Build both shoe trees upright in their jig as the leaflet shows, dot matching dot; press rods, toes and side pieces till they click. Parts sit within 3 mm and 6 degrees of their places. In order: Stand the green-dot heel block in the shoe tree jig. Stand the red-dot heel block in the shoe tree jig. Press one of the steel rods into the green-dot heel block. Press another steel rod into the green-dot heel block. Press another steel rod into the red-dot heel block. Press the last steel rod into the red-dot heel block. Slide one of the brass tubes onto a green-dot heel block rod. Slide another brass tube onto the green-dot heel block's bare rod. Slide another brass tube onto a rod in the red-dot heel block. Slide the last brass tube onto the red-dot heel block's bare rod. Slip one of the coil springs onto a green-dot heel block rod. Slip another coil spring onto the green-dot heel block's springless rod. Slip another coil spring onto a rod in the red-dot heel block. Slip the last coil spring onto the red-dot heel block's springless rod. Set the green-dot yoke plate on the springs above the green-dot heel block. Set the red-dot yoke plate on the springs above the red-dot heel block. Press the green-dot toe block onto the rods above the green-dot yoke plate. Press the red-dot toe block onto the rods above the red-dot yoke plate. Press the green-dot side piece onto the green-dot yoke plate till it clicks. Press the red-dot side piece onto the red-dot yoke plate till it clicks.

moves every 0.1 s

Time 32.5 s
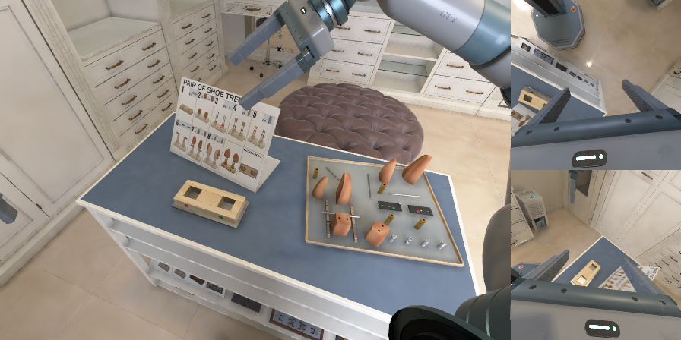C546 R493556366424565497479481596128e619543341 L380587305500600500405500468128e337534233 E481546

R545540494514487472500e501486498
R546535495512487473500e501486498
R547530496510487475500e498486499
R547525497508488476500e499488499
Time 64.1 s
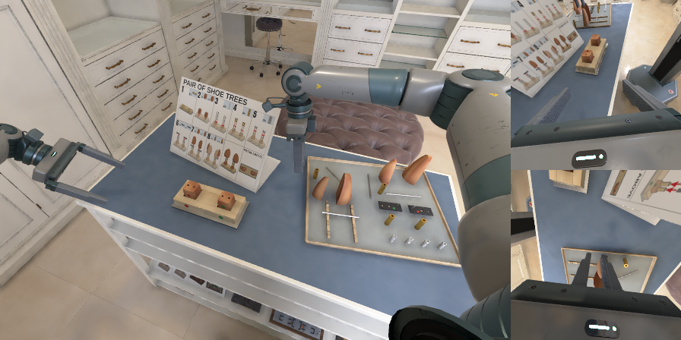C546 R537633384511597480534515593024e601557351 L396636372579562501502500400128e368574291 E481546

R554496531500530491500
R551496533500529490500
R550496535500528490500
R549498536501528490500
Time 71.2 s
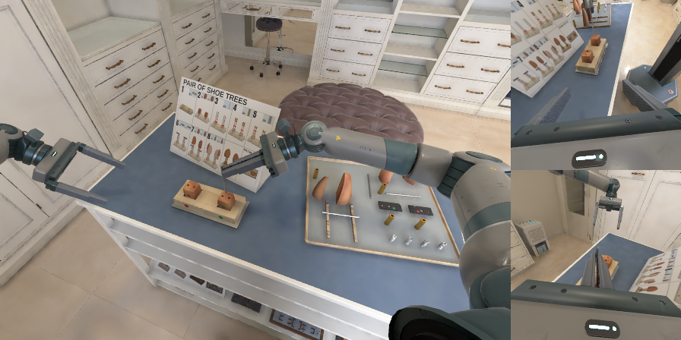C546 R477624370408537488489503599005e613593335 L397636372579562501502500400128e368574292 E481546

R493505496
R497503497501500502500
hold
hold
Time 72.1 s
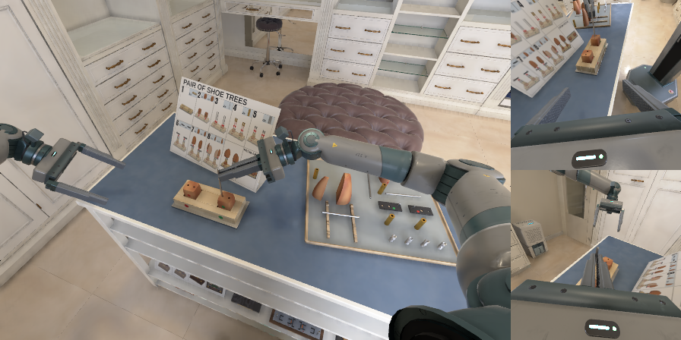C546 R475626369407534489488500599005e612597334 L396636372579562501502500400128e368574292 E481546

R501506500
R500506499
R500506499
R500505499
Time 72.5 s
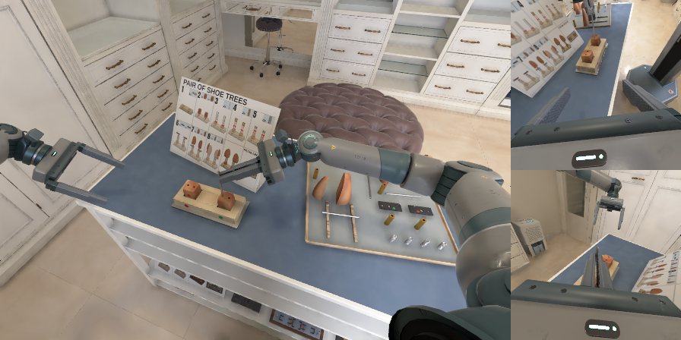C546 R475629369407535489488500599005e611598333 L396636372579562501502500400128e368574292 E481546

R500505499
R500505498
R500506498
R500506499
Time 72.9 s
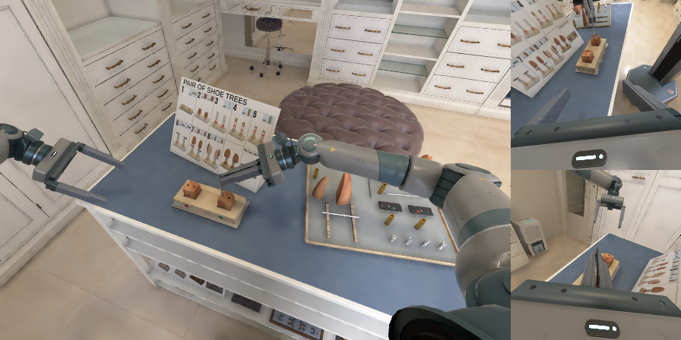C546 R475631369407535489488500599005e611599333 L396636372579562501502500400128e368574292 E481546

R500506499
R500505499
R500505499
R501507499
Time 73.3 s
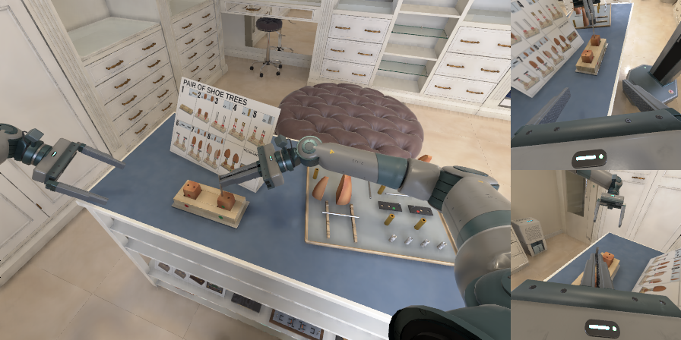C546 R475632369407534489488499599005e611601333 L396636372579562501502500400128e368574292 E481546

R501510499
R500512499
R500499500500500500500
R501499499500500498500
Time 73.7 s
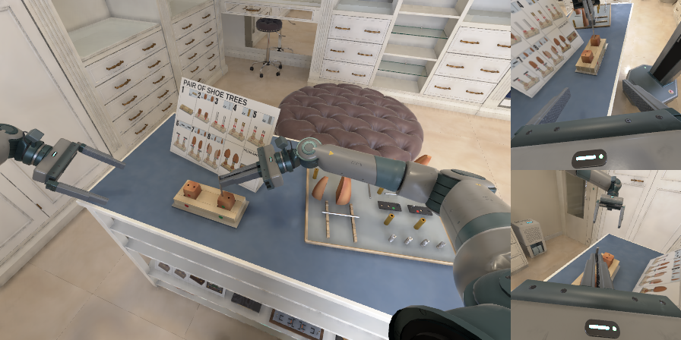C546 R475633370406532489488499599005e610602332 L396636373579562501502500400128e369574293 E481546

hold
hold
hold
hold
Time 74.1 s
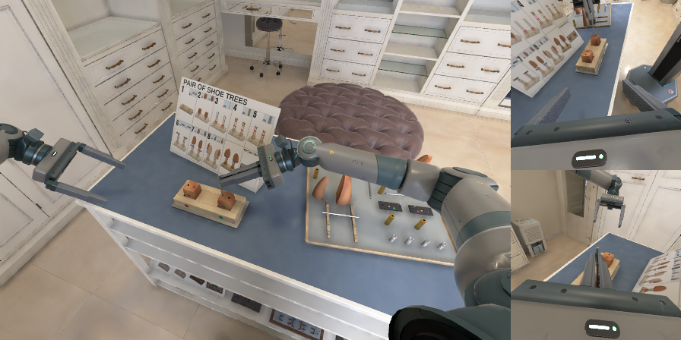C546 R475633369406533489488500599005e611601332 L397636372579562501502500400128e368574292 E481546

R501500498500500499516
hold
hold
hold
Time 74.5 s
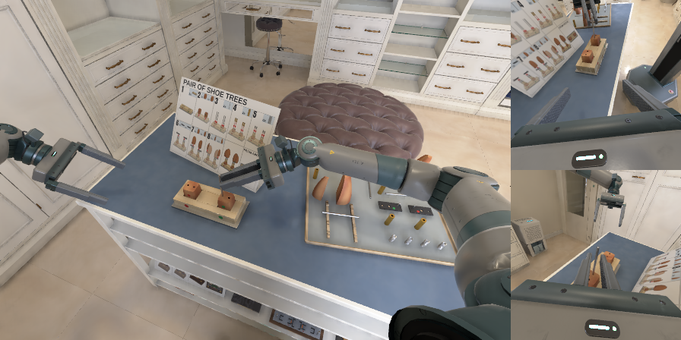C546 R475633369407534489488500599021e611601332 L396636372579562501502500400128e368574292 E481546

R500498499501500499500
R507495500503499497500
R516491501506498495500
R533492502512497491500
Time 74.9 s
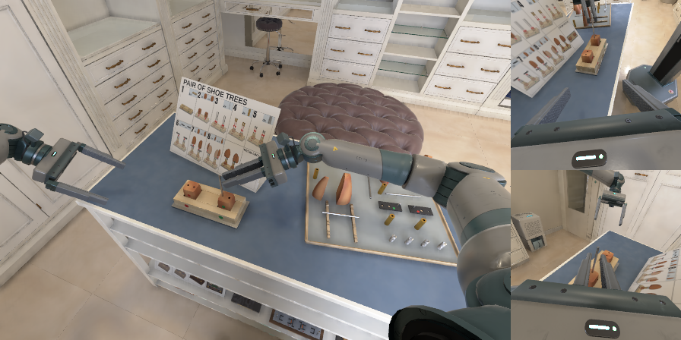C546 R479631370408539490487495599021e613598333 L397636372579562501502500400128e368574292 E481546

R549495504517496486500
R561498506521495483500
R567500507523494481500
R568502507523493480500
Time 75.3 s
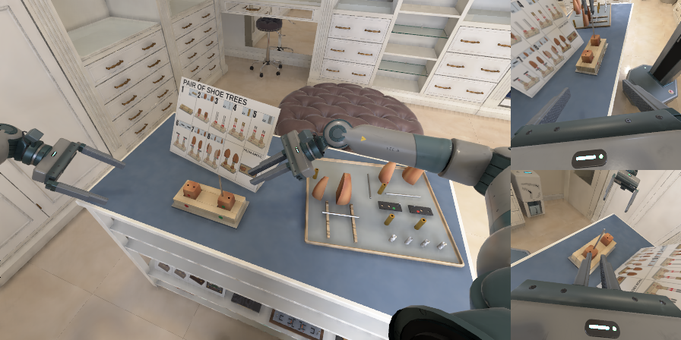C546 R500631372419559497478474594021e625584329 L396636372579562501502500400128e368574292 E481546

R569501508523492480500
R569501508522491479500
R569501507521490479500
R569501507520489478500e521473482
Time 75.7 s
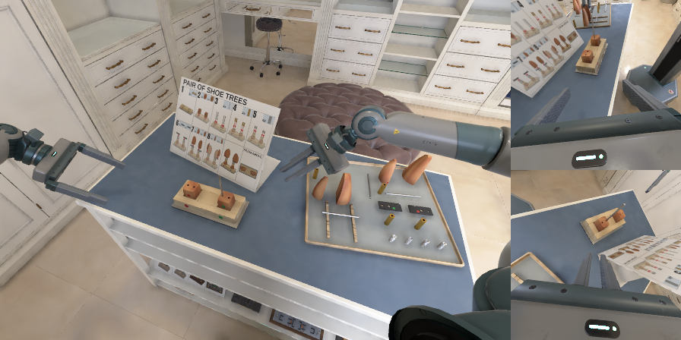C546 R525632375436577508459457581021e636572321 L396636372579562501502500400128e368574292 E481546

R570500507518488477500e520473482
R570500507517488476500
R570499508516487476500
R570499507514486476500
